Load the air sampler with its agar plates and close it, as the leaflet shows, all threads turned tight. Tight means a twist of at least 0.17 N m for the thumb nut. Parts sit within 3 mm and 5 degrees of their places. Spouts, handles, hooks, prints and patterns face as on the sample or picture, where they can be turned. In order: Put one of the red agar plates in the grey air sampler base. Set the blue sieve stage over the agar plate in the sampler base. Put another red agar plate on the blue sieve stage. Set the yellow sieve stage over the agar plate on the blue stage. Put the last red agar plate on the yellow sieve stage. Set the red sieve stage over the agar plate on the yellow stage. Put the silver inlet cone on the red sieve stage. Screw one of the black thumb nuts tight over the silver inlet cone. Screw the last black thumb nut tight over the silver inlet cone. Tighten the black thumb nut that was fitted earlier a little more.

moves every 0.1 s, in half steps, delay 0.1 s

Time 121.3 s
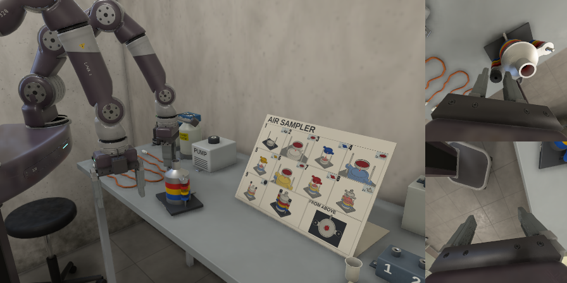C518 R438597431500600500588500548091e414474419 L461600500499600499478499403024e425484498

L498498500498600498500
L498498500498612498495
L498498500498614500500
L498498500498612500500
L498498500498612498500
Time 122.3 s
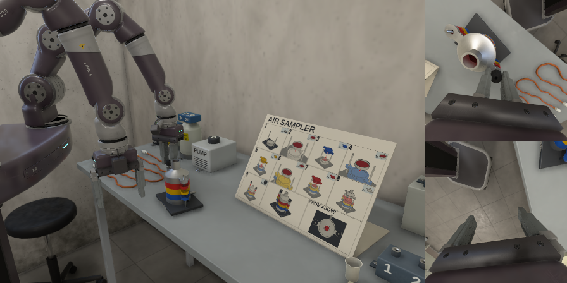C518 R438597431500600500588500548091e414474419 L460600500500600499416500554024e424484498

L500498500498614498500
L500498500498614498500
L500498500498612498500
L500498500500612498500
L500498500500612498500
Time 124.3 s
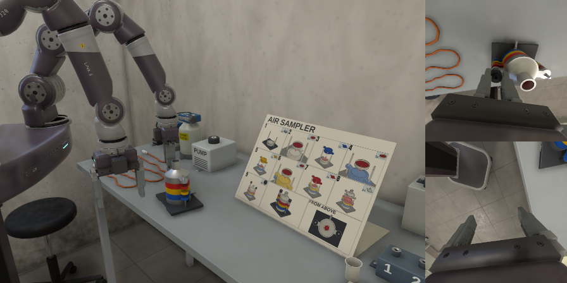C518 R438597431500600500588500548091e414474419 L461600500499600499532500405024e424484497

hold
L498498500500500500520
hold
hold
hold
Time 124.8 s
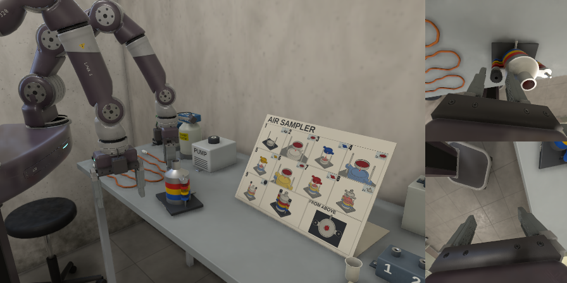C518 R438597431500600500588500548091e414474419 L461600500499600500531500405044e424484497

L498492498
L498482498
L496464502500498498500
L490444506500492498500
L475442519500480498500
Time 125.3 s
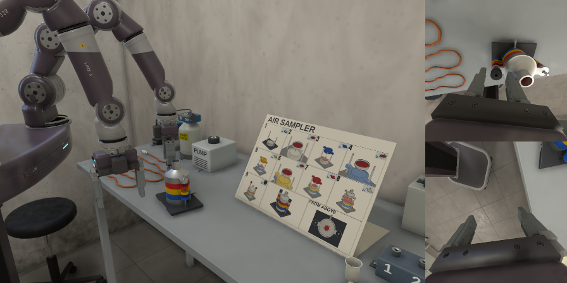C518 R438597431500600500588500548091e414474419 L460597500499600499532500405044e422482498

L457458535502466500500
L440482552502452500500
L428506562500442500500
L420520569500436502500
L418526569500434502500
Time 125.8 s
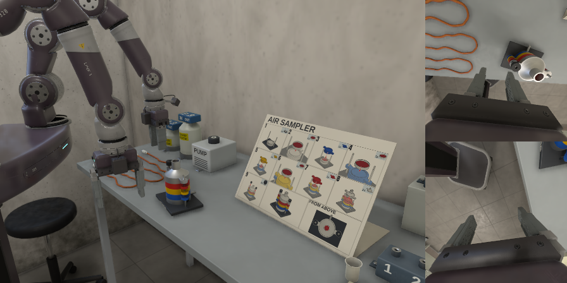C518 R438597431500600500588500548091e414475419 L449589511501600499562499421044e411474503

L418528569502434502500
L418528567502436502500
L418528567502436502500
L418526569502434502500
L418528569502434502500
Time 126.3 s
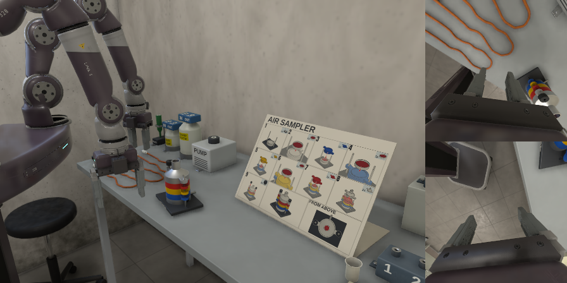C518 R438597431500600500588500548091e414475419 L428596530501600499595499469044e405475516

L418528569502434502500
L418528569502434502500
L418526569502434502500
L418526569502434502500
L416528569502436502500
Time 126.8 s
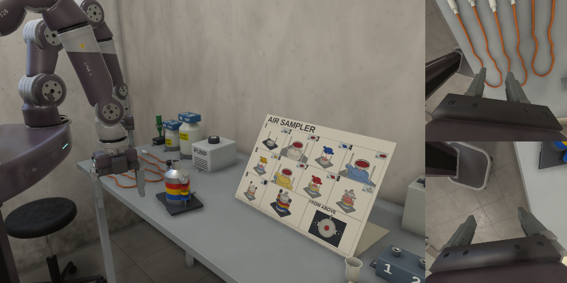C518 R438597431500600500588500548091e414475419 L408604549501600499596500528044e396480532

L418528569502436502500
L418528569502434502500
L418528569502434502500
L418528569502434502500
L418528569502434502500
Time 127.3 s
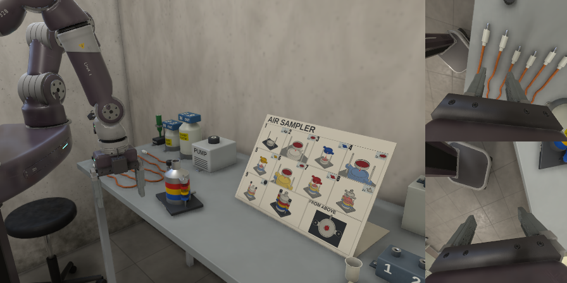C518 R438597431500600500588500548091e414475419 L387611568501600499564500577044e382488547

L418528569502434502500
L422528565502438502500
L430526560502444502500
L444522548502456502500
L463516531500470502500
